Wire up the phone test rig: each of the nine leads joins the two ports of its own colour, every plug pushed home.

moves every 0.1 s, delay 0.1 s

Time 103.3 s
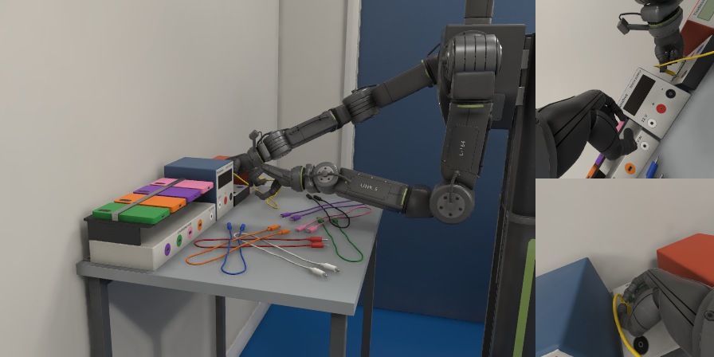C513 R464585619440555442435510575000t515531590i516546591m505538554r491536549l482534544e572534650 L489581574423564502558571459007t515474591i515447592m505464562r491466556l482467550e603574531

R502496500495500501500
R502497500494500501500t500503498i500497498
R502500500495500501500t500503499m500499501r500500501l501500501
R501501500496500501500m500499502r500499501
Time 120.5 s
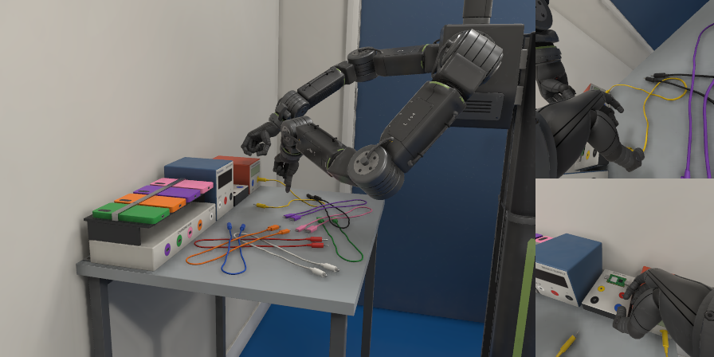C513 R491572630492592461404503527006t515526591i515553592m505537562r492534555l482532550e576500676 L512580605482598505505506400044t513500601i513422602m506464563r492466556l483467550e556554518

R506513477526473499500 L470477479512481499500
R506514476526473501500e481492471 L461486473516476500500
R506514477526473502500e482494471 L456493469518472500500
R507515477526473503500e486503476 L453496467520470500500e510507490
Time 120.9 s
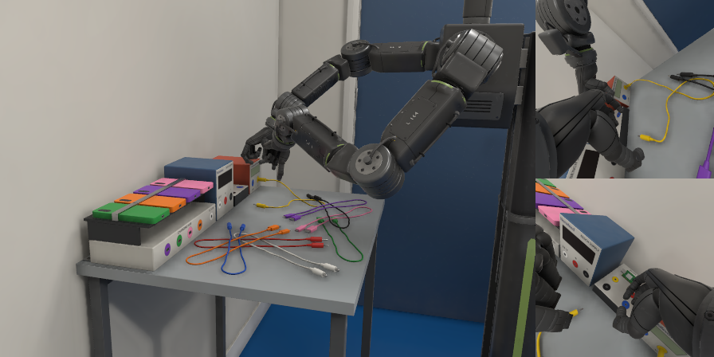C513 R492578623500599489400500496006t515526591i515553592m505537562r492534555l482532550e570497667 L500574598481597516530521407044t513500601i513422602m506464563r492466556l483467550e559555512

R507514477525473505500e489508479 L455498468519471500500e516510493
R509515478524473508500e492514484 L460499472517474501500
R509516478523473511500e497520491 L468499477513479501500
R510516479522473513500e501527497 L478499484509484501500
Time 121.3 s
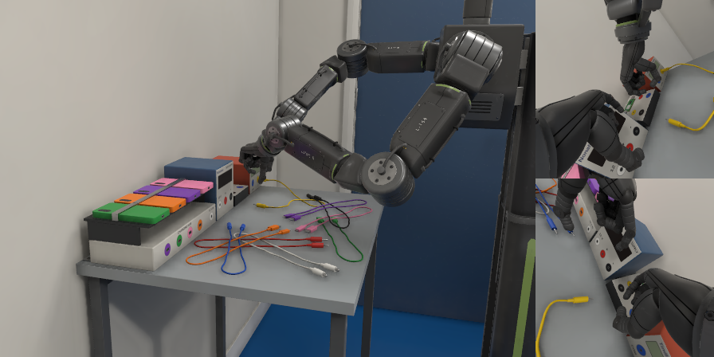C513 R494582617494599514405498469006t515526591i515553592m505537562r492534555l482532550e567501662 L487573589475593528553537424044t513500601i513422602m506464563r492466556l483467550e563559510

R509516479520473515500 L487499491506490501500
R509516479520473516500e503529497
R509515481518474516500e504528498
R509513483516477514500 L501500500
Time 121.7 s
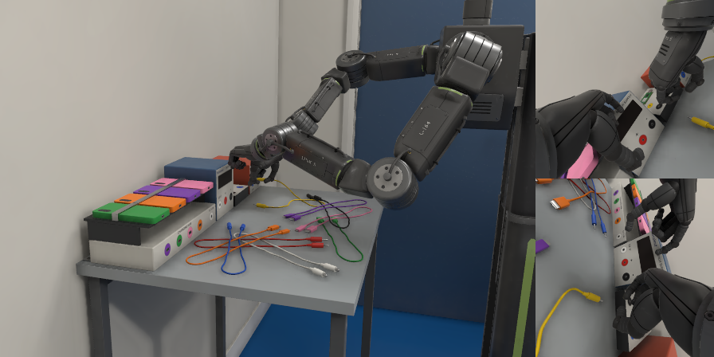C513 R496587611470590532420495440006t515526591i515553592m505537562r492534555l482532550e568510661 L482573586471591531561542433044t513500601i513422602m506464563r492466556l483467550e565560511

R507511487513482512500 L501500500
R505508490509487508500
R504505494506492505500
hold
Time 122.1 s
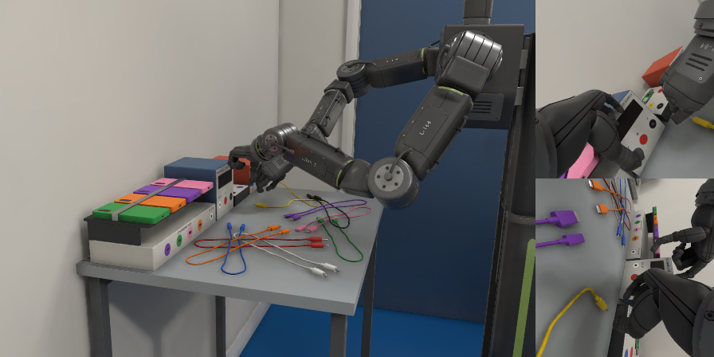C513 R497591606452580537436496423006t515526591i515553592m505537562r492533555l482532550e568514660 L482573586471591531561543433044t513500601i513422602m506464563r492466556l483467550e565560511

hold
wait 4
R501499501 L502499501
R501499502 L502499502
hold
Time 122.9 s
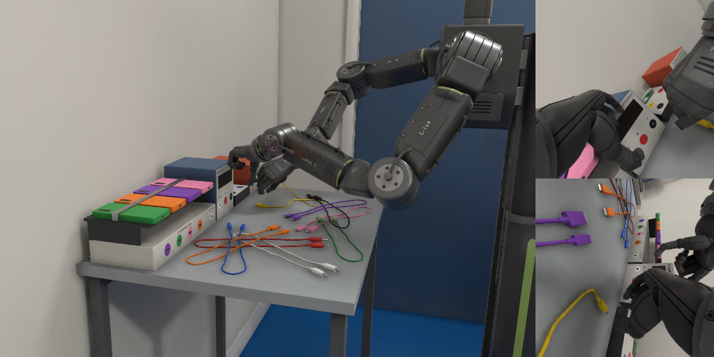C513 R497591606451579537437497423006t515526591i515553592m505537562r492533555l482532550e568515660 L482573586471591531561542433044t513500601i513422602m506464563r492466556l483467550e565560511

L501499501
hold
hold
R502504500500498500500
R503510499500496500500
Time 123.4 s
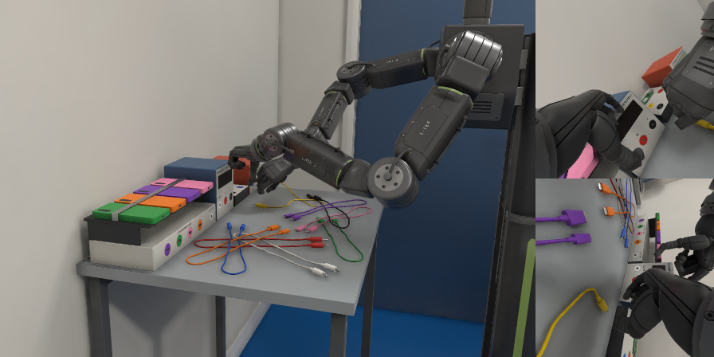C513 R497591607451579537437497422006t515526591i515553592m505537562r492533555l482532550e568515661 L482573586471591531561543433044t513500601i513422602m506464563r492466556l483467550e565560511

R504518499500493500500
R505523499500492501500
R504523499500493501500
R503520500
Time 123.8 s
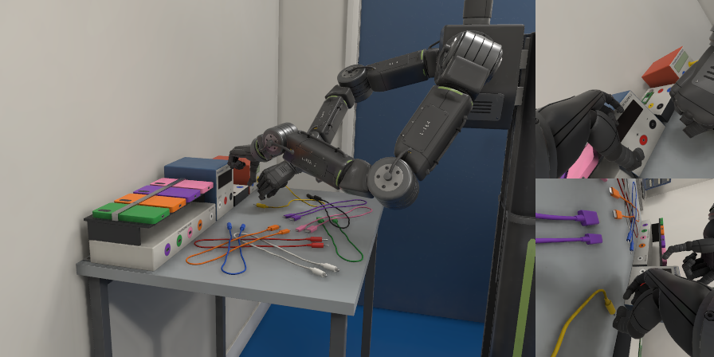C513 R498597606448579533443497418006t515526591i515553592m505537562r492533555l482532550e570520660 L482573586471591531561542433044t513500601i513422602m506464563r492466556l483467550e565560511

R502515500500498500500e505517497
R502510500e505514499
hold
R501502500
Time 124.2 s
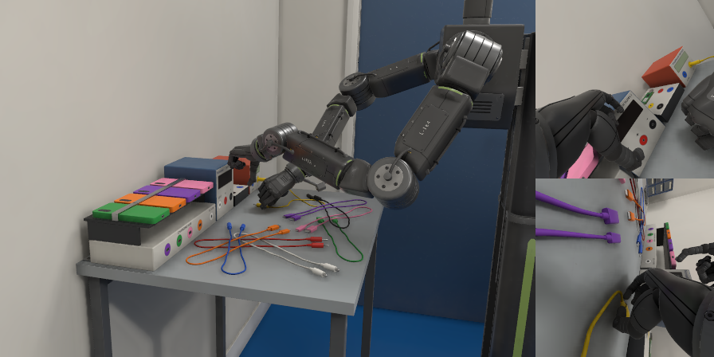C513 R499602606447579532445497417006t514526590i515553592m505537562r492533555l482532550e571524660 L482573586471591531561542433044t513500601i513422602m506464563r492466556l483467550e565560511

hold
Rt501502500i500497500
Rt500504500i500495500
R501501501i500495500
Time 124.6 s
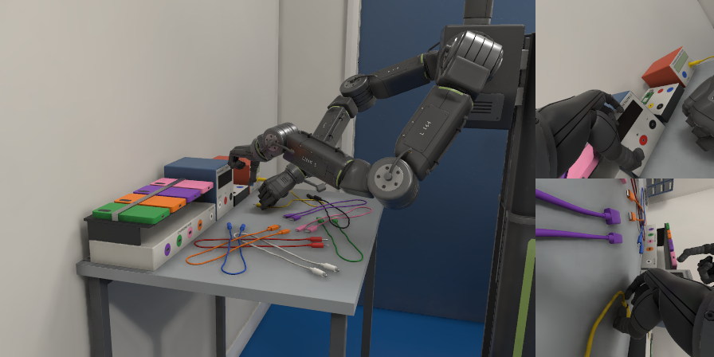C513 R498602606447579532445496417004t514528590i515552592m505537562r492533555l482532550e572525660 L482573586471591531561543433044t513500601i513422602m506464563r492466556l483467550e565560511

Ri500495500
Rt501502500i501495500
Rt501502500i501495500
Rt500503500i501495500
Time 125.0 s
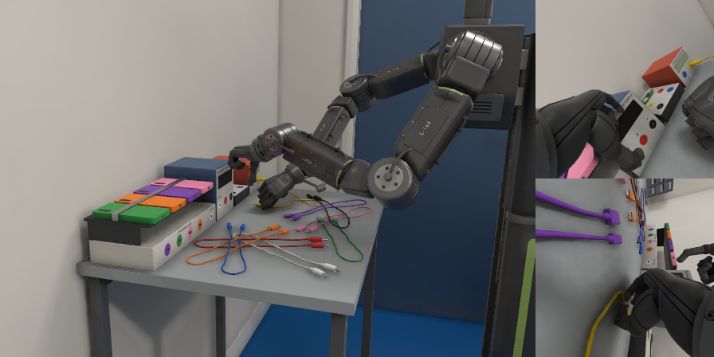C513 R498602606447579531445496417000t515531590i516548592m505537562r492533555l482532550e572525660 L482573586471590531561543433044t513500601i513422602m506464563r492466556l483467550e565560511

Rt500503500i501495499
Rt500500499i500498499
Rt501503498i501495497m500500499r500500499l500501499
Rt501504497i501494497m500500497r500500497l500500498
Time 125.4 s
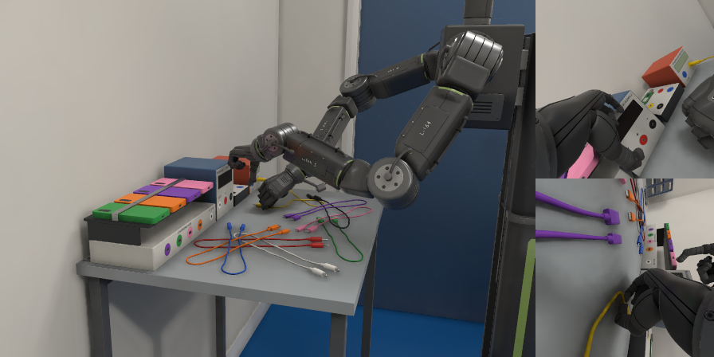C513 R498602606447579532445496417000t515531590i516547592m505537562r492534555l482533549e572525660 L482573586471591531561543433044t513500601i513422602m506464563r492466556l483467550e565560511

hold
Rm500500497l501500498
Rt500504498m500500497r500500498l501501498
Rr500500498
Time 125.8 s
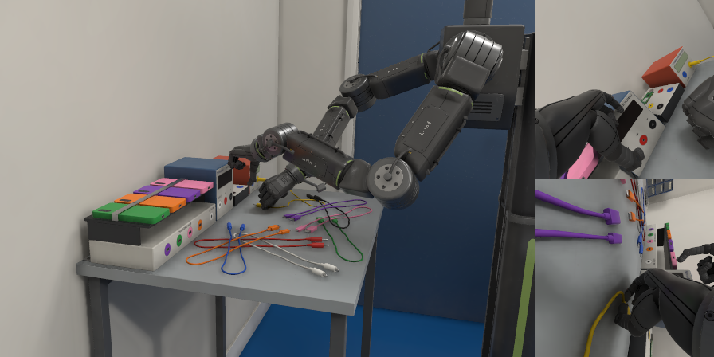C513 R498602606447579532445496417000t515531590i516547591m505537558r492533552l483533547e572525660 L482573586471591531561543433044t513500601i513422602m506464563r492466556l483467550e565560511

hold
Rm500500497r500501498l500500498
hold
hold
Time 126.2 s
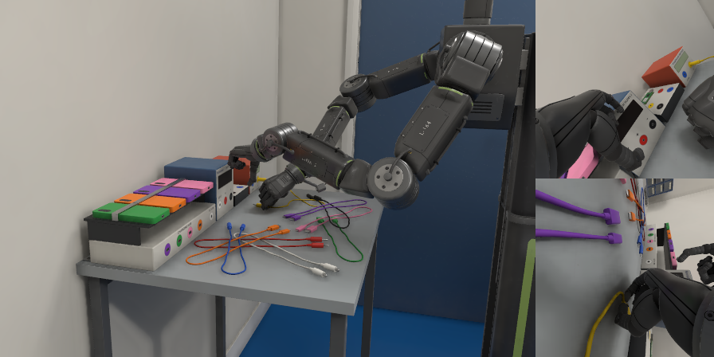C513 R498602606447579532445496417000t514531590i516547592m505537555r492534550l482533545e572525660 L482573586471591531561543433044t513500601i513422602m506464563r492466556l483467550e565560511

R501498501
R501495501m500501500r500501499l500501499
R501488501499501499500
R502478501497504498500t500503499i500496498l500501500
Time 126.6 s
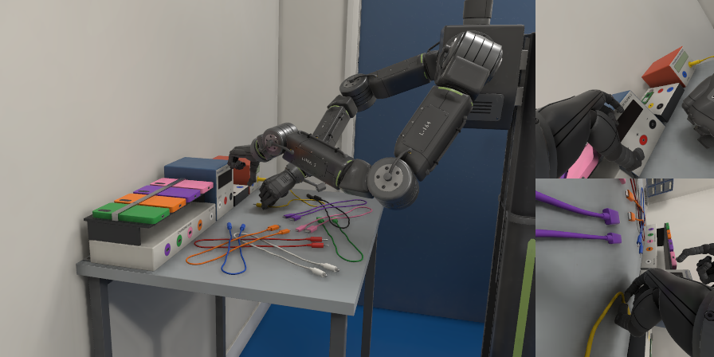C513 R498600606448579532444496417000t514531590i516546592m505537554r492535549l482534544e571524661 L482573587471591531561542433044t513500601i513422602m506464563r492466556l483467550e565560511

R503470500493510494500i500497498m500500501r500500501l500500501
R504467500489517490500m500499502l500500502
R505467500485523486500
R505468500483526484500r500500501
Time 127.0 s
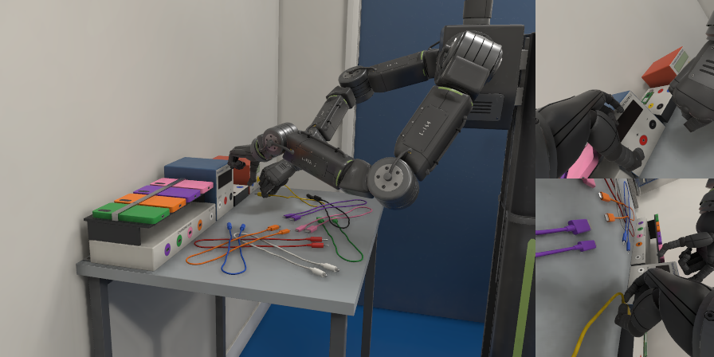C513 R500590606464588529428493430000t514531590i516546592m505536556r492535550l482534545e570517663 L482573586471591531561543433044t513500601i513422602m506464563r492466556l483467550e565560511

R505469501482527484500e497479504
R505471502481527484500e498483504
R502477505480527486500e501489506
R495484508479527489500
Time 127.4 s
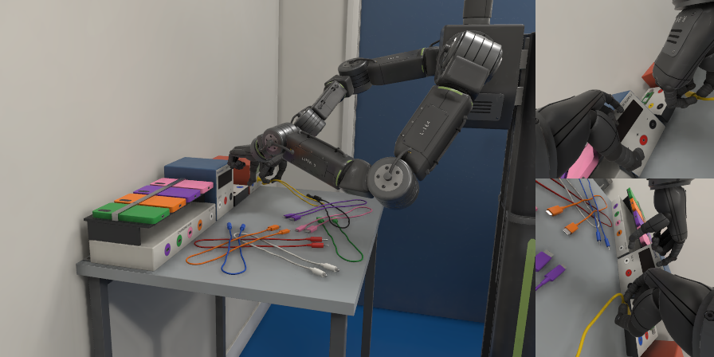C513 R502582606485597518411495454000t514531590i516546592m505536556r492535550l482534546e570511665 L482573586471591531561543433044t513500601i513422602m506464563r492466556l483467550e565560511

R486490511477527492500
R478494513476528495500
R472495514476528497500
R470495514476528499500
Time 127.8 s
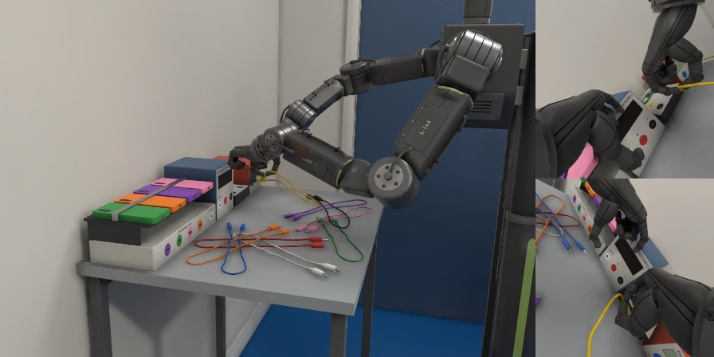C513 R494580610495599491401494490000t514531590i516546592m505536556r492535550l482534546e571514667 L482573587471591531561542433044t513500601i513422602m506464563r492466556l483467550e565559511

R470495514475527500500
R471495513475527501500
R472496513476527503500e502516494
R472496513477527505500t501504498i501496498
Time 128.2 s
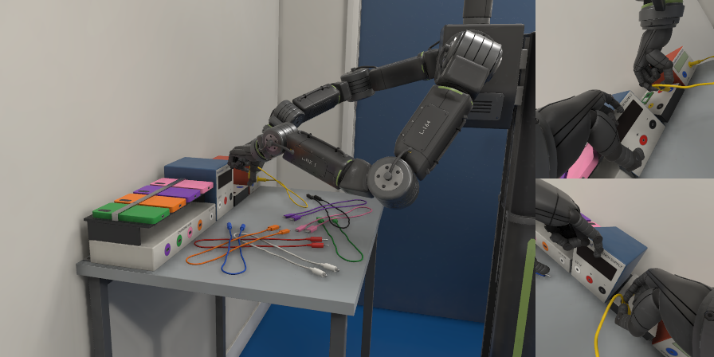C513 R485578613489594468402495519000t514531590i516546592m505536556r492535550l482534546e573520665 L482573587471591531561542433044t513500601i513422602m506464563r492466556l483467550e565560511

R472496513477528508500m500501499r500500499l500500499
R473496513477528510500i501495498
R473496512478528512500r499500498
R474497511479527513500m500500499l500500499
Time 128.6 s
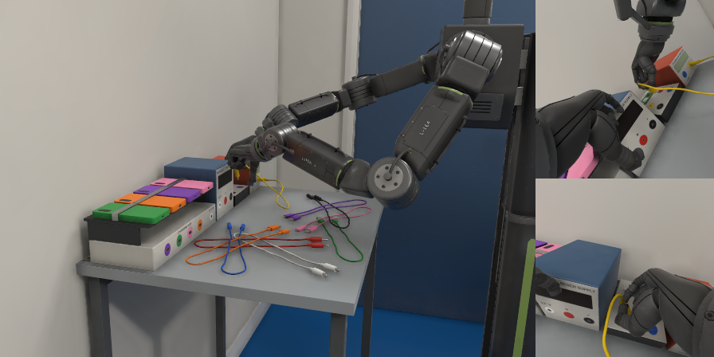C513 R474576616467581451414496551000t514531590i516546592m505537555r492535549l482534545e574527662 L482573587471591531561542433044t513500601i513422602m506464563r492466556l483467550e565560511

R476499509481525512500r500501499
R479503508484522511500
R484506506488517508500
R490510504492512506500
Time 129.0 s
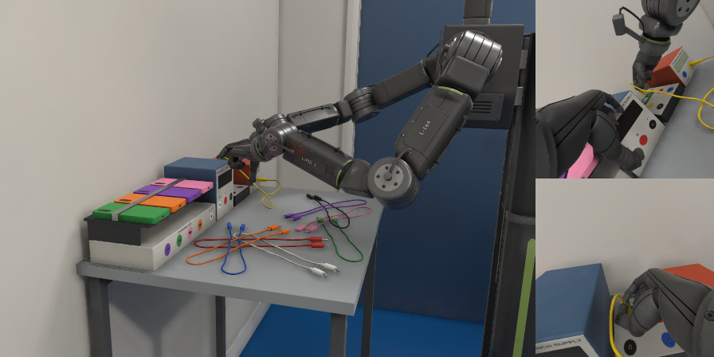C513 R466577619445566448430499572000t514531590i516546592m505537555r492536548l482534544e575535654 L482573586471591531561542433044t513500601i513422602m506464563r492466556l483467550e565560511

R496512502
R500511501498503502500
R501507501t500503499i500497499m500500501r500499501
Rl501500501
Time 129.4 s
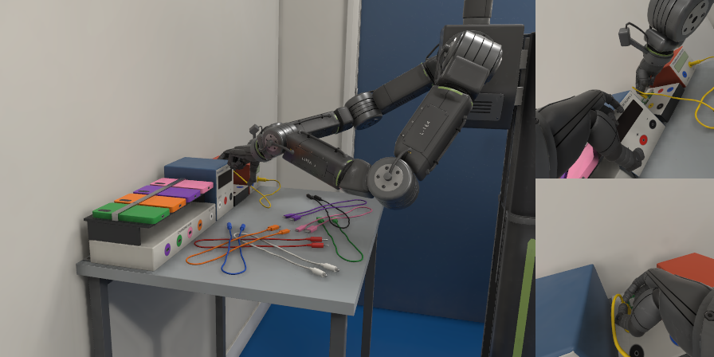C513 R464580620441562449435500576000t514531590i516546592m505537555r492536549l482534544e575538650 L482573586471591531561542433044t513500601i513422602m506464563r492466556l483467550e565560511

Rm500500502r500499502
hold
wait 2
R501500500498500501500
R501501500496500502500
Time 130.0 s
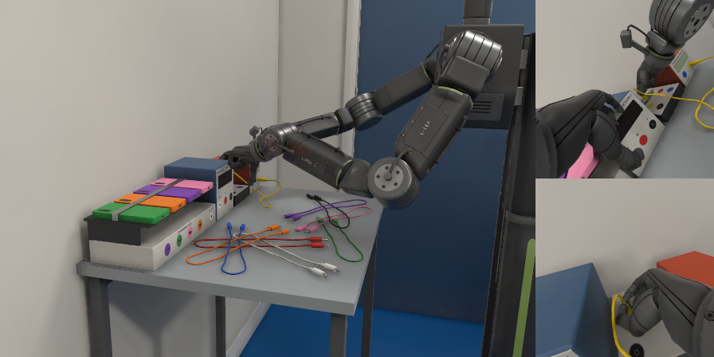C513 R464581620440561448435500576000t514531590i516546592m505537556r492535550l482534545e575538650 L482573586471591531561542433044t513500601i513422602m506464563r492466556l483467550e565560511

R502502500493500504500e502504498
R502503500490500506500
R501504500489500507500
R502504500490500506500
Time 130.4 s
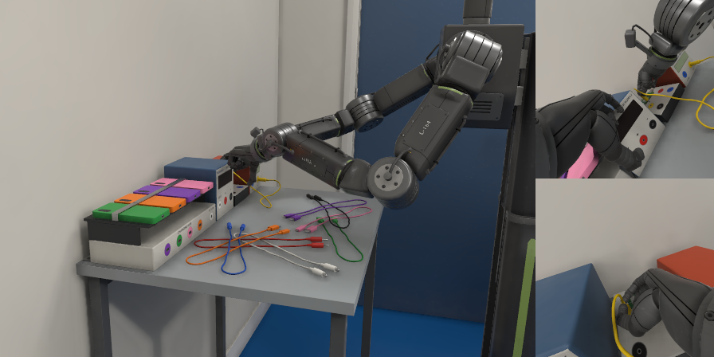C513 R464581620438554444435503576000t514531590i516546592m505537556r492535550l482534545e576540649 L482573586471591531561543433044t513500601i513422602m506464563r492466556l483467550e565560511

R502503500494500504500
R502501500
hold
hold
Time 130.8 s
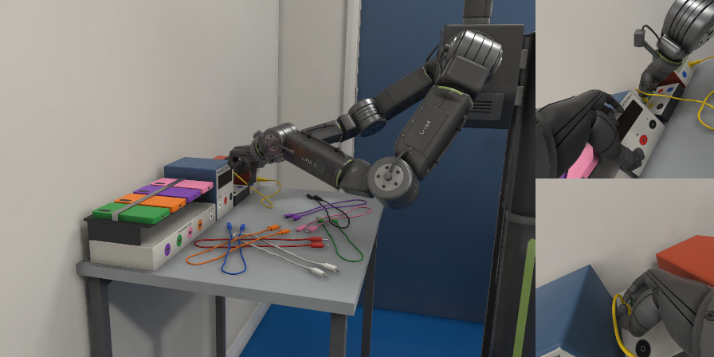C513 R464582619435547440434506575000t514531590i516546592m505537556r492535550l482534545e577542648 L482573586471591531561542433044t513500601i513422602m506464563r492466556l483467550e565560511

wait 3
R502499500499500501500
R502500500
R502501500
R501502500
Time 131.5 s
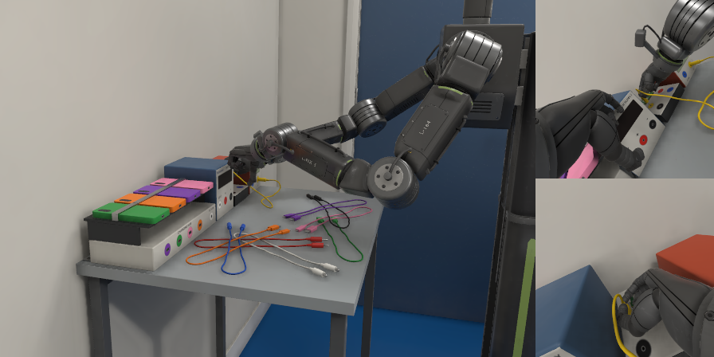C513 R464583619435546440434506575000t514531590i516546592m505537556r492535550l482534545e578543648 L482573587471591531561542433044t513500601i513422602m506464563r492466556l483467550e565560511

R501503500
R502503500
R502503500
R502503500
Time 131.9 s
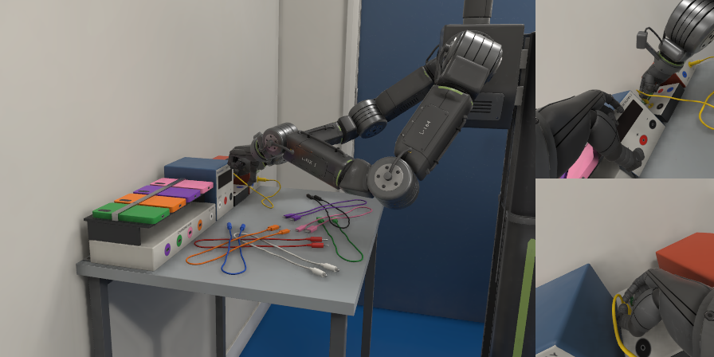C513 R464584619435546440434506575000t514531590i516546592m505537556r492535550l482534545e578543647 L482573586471591531561542433044t513500601i513422602m506464563r492466556l483467550e565560511

R502503500
R502503500
R502503500
R501504501
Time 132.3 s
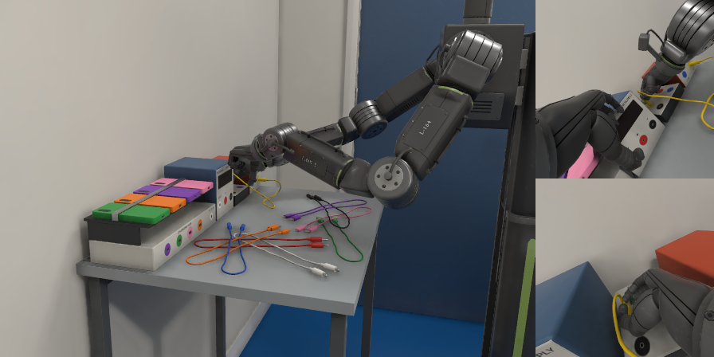C513 R464585619435546440434506575000t514531590i516546592m505537556r492535550l482534545e578544646 L482573586471591531561543433044t513500601i513422602m506464563r492466556l483467550e565559511

R501503501i501496498l500500501
Rt501504499
Rt501504498m500500499r500500499l500499500
Rt501505498i501495497l500500499
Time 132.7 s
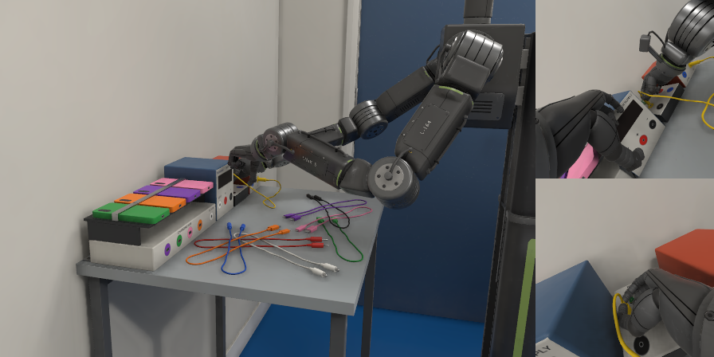C513 R464586619435546440434506575000t515531590i516546592m505537556r492535550l482534546e578544645 L482573586471591531561543433044t513500601i513422602m506464563r492466556l483467550e565559511

Rm500500498r499501498
Rl500501499
Rt500506498
R502501500t500506497i500494496m500500499r500501499l500501499
